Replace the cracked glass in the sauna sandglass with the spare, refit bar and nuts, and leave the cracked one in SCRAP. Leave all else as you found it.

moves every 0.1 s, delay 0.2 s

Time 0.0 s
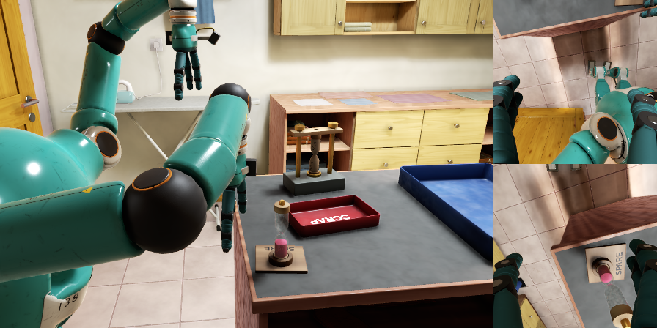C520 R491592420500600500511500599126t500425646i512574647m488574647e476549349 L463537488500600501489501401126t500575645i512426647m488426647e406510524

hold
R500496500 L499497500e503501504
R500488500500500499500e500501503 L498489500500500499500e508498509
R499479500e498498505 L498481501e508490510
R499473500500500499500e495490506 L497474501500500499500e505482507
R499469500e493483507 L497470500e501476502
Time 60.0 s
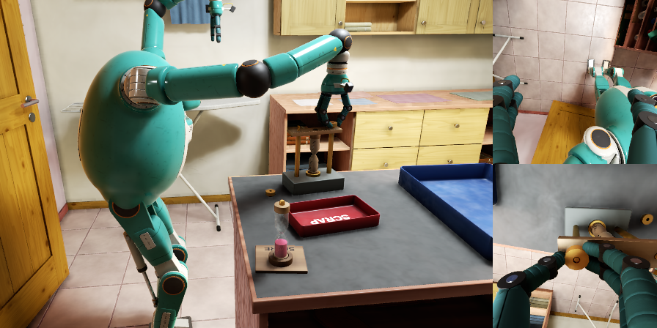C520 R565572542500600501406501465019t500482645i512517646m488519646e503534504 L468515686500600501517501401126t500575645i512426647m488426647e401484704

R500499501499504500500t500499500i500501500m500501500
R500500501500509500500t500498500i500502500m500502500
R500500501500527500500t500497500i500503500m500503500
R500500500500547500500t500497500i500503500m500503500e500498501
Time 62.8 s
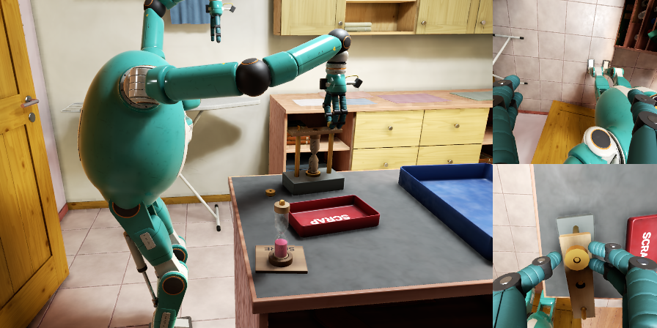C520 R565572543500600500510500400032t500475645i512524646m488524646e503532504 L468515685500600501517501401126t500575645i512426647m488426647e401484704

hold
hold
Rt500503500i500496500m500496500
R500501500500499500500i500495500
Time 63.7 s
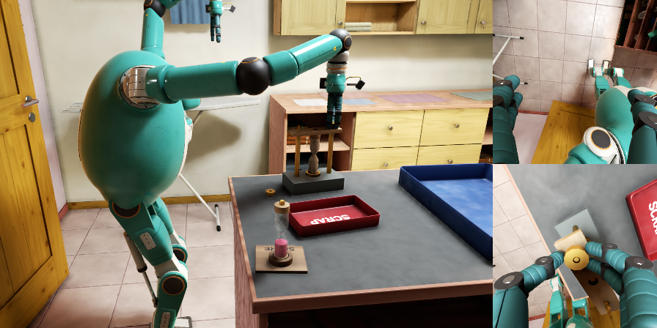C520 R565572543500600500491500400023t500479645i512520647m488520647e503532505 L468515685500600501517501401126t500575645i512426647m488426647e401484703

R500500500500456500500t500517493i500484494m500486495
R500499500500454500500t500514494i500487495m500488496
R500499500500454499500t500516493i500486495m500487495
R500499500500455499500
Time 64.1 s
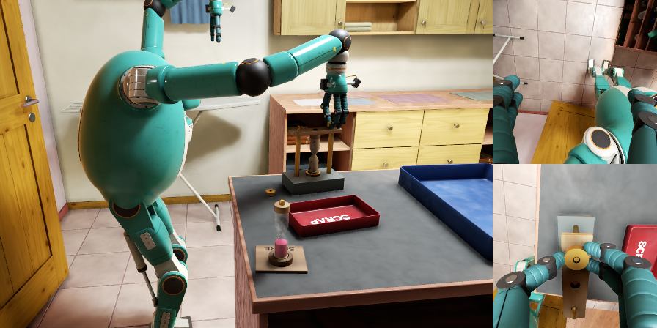C520 R564572543499600500550500413019t500481645i512518646m488518646e503533505 L468515685500600501517501401126t500575645i512426647m488426647e401484703

R500499500500455500500t500516494m500487496
R500499500500455500500i500487496
R500499500500455500500
R500499500500455500500t500515494i500488496m500488496
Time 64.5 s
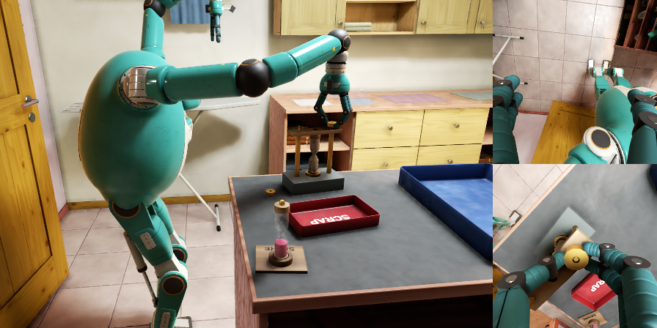C520 R564572543500600500593500463019t500481645i512517646m488517646e503533504 L468515685500600501517501401126t500575645i512426647m488426647e401484703

R500500500500455500500t500514494i500489496m500489496
R500500500500455500500t500513495i500490496m500490496
R500499500500454500500m500491497
R500499500500455500500t500512496i500491497
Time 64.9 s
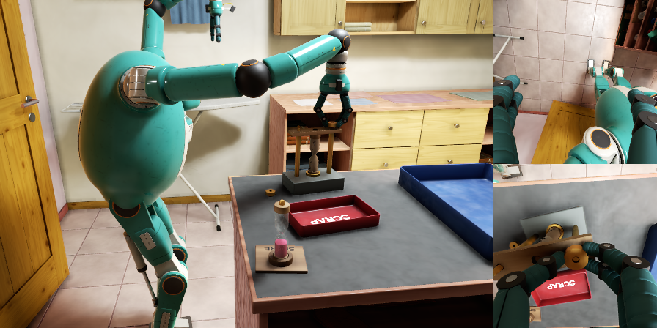C520 R564572542500600500596500528019t500481645i512517646m488517646e503534504 L468515685500600501517501401126t500575645i512426647m488426647e401484703

R500500500500455500500
R500500500500455500500
R500499500500455500500m500492497
R500500500500455500500t500511496
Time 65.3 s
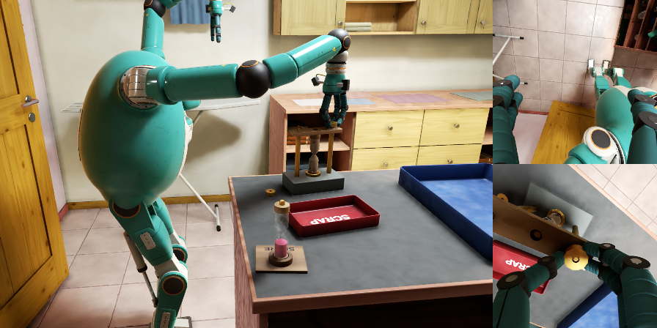C520 R564572542500600500558500581019t500481645i512517646m488517646e503534504 L468515685500600501517501401126t500575645i512426647m488426647e401484703

R500500500500454500500i500492497
R500499500500455500500
R500499500500455500500
R501500500500455500500
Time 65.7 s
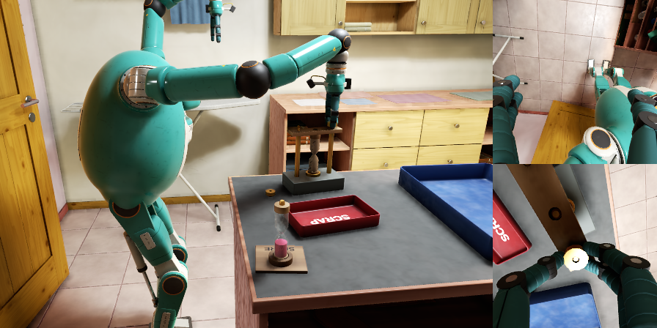C520 R564572542500600500503500600019t500481645i512517646m488517646e503534504 L468515685500600501517501401126t500575645i512426647m488426647e401484703

R501500500500454500500
R500499500500454500500
R500500501500455500500t500507497i500494498m500495498
R501500501500455500500
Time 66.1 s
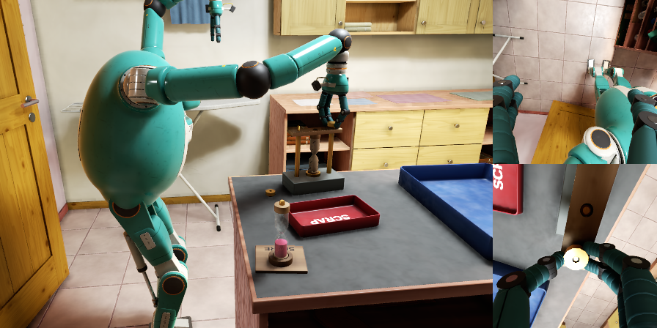C520 R565572542500600500441500581019t500481645i512518646m488517646e503534505 L468515685500600501517501401126t500575645i512426647m488426647e401484703

R500499501500455500500t500508497
R500499501500455500500t500509497i500493498m500494498
R500500501500455499500t500510497i500492498m500493498
R500499501500458499500i500492497
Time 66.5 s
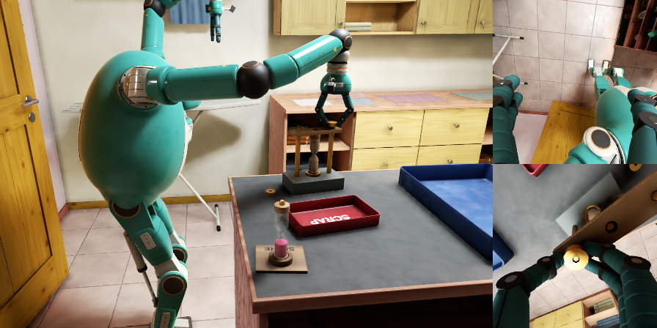C520 R565572542500600500404500527020t500481645i512518647m488518646e504534505 L468515685500600501517501401126t500575645i512426647m488426647e401484703

R500499500500473500500
hold
hold
R500500500500500500500t500509497i500493498
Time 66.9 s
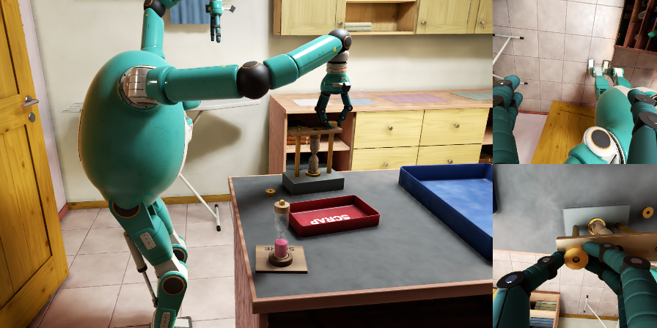C520 R565572542500600500404500471020t500481645i512518646m488518646e504535505 L468515685500600501517501401126t500575645i512426647m488426647e401484703

hold
Rt500506498i500495499m500495499
R500499501500501500500t500502499i500498499m500498499
R501499501500502500500t500499500i500501500m500501500e499494500
R501499500500503500500t500498500i500502500m500502500e499492499
R501499500500508500500t500497500i500503500m500503500e499494499
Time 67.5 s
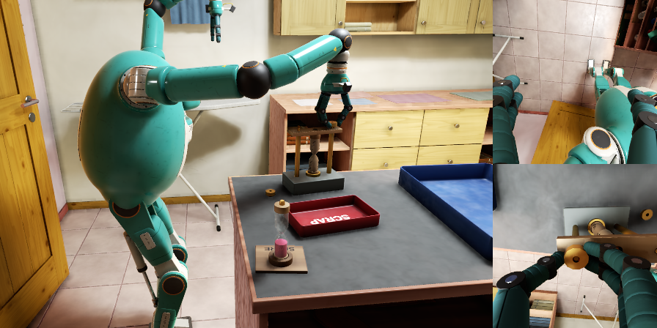C520 R565572543500600500404500471021t500480645i512519647m488519646e504534505 L468515685500600501517501401126t500575645i512426647m488426647e401484703

R500500500500527500500t500496500i500503500m500503500
R500500500500547500500t500497500i500503500m500503500
R500500499500557500500
R499500499500559500500t500499500i500502500
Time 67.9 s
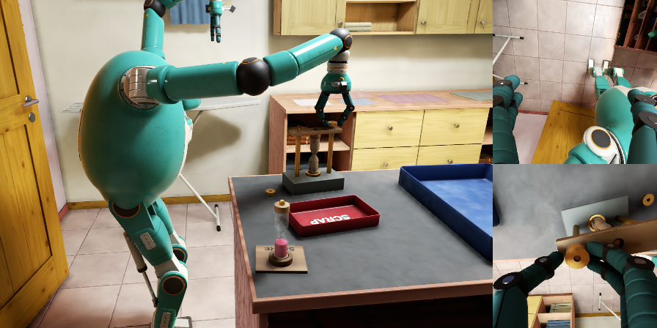C520 R565572543500600500400500499028t500477645i512522647m488522647e503532505 L468515685500600501517501401126t500575645i512426647m488426647e401484704

R499500499500558500500m500501500e499498499
R500500499500559500500
R500499499500559500500t500499501
R499501500500559501500
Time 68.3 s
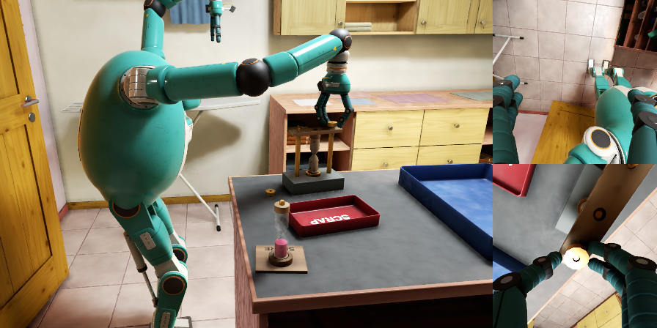C520 R565572542500600500434500575031t500476645i512524647m488524647e503533505 L468515685500600501517501401126t500575645i512426647m488426647e401484704

R499500500500558500500
R499500500500559500500e500498499
R499500500500559500500
R499499500500559500500
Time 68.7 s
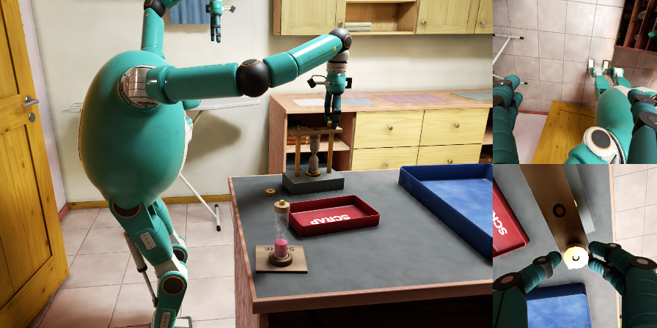C520 R565572542500600500514500599032t500475646i512525647m488524647e503533505 L468515686500600501517501401126t500575645i512426647m488426647e401483703

R499500501500559500500
R500500501500559500500
R500500501500558500500e500499500
R500500501500558500500
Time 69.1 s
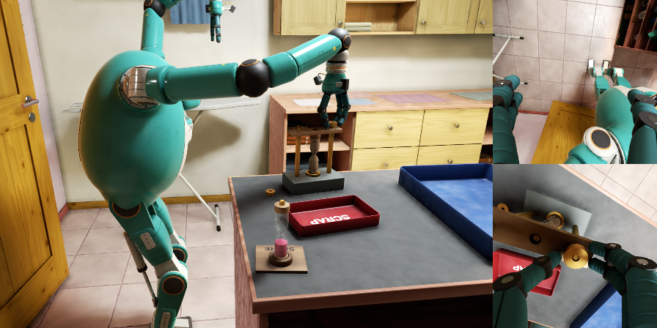C520 R564572542500600500585500553032t500475646i512525647m488524647e503533504 L468515685500600501517501401126t500575645i512426647m488426647e401484703

R500500500500559500500
R500500500500559500500
R500500501500559500500e500499500
R501500501500559500500
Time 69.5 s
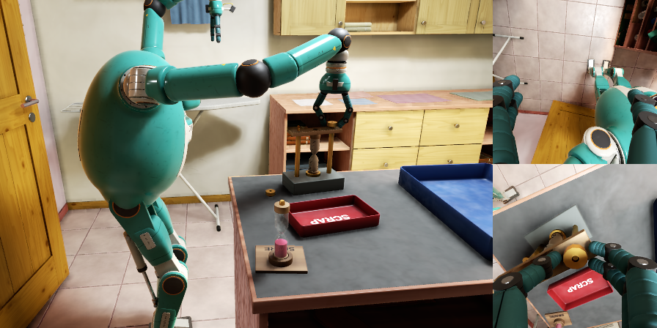C520 R564572542500600500592500460032t500475646i512525647m488524647e503534505 L468515685500600501517501401126t500575645i512426647m488426647e401484703

R501500501500558500500
R501500501500554500500
R500500500500534500500
R500500500500514500500
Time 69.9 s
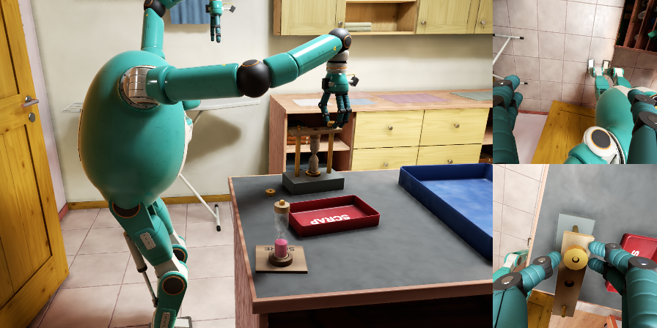C520 R565572543500600500540500408032t500475646i512525647m488524647e504534505 L468515686500600501517501401126t500575645i512426647m488426647e401484704

hold
hold
Rt500505500i500495500m500495500
R499501500500498500500t500506500i500494500
R499501500500496500500t500506500i500494500m500495500
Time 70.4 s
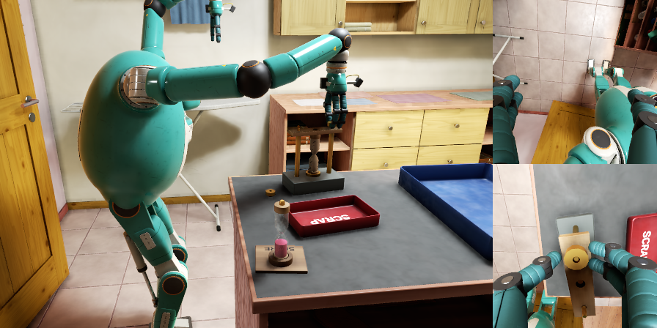C520 R565572543500600500519500402032t500475646i512525647m488524647e504534505 L468515685500600501517501401126t500575645i512426647m488426647e401484704

R499500500500487500500t500504499i500497499m500497499
R500500500500476500500t500508497i500494498m500494498
R500500500500466500500t500512495i500490496m500491497
R500500500500459500500i500491497m500492498
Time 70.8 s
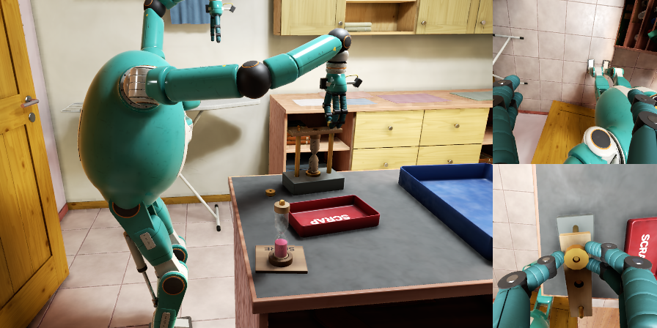C520 R564572543500600500533500405022t500480646i512520647m488519647e504534505 L468515685500600501517501401126t500575645i512426647m488426647e401484704

R500500500500456500500t500512495i500491497m500491497
R500499500500455500500i500491497m500491497
R500499501501454500500
R500499501501454500500i500490497
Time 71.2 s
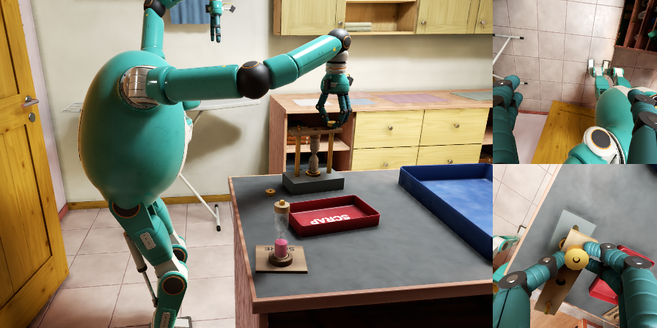C520 R564572543500600500580500440019t500482645i512518646m488518646e504535505 L468515685500600501517501401126t500575645i512426647m488426647e401484704

R500499500500455500500
R500499500500455500500
R500499500500454500500
R500500500500454500500
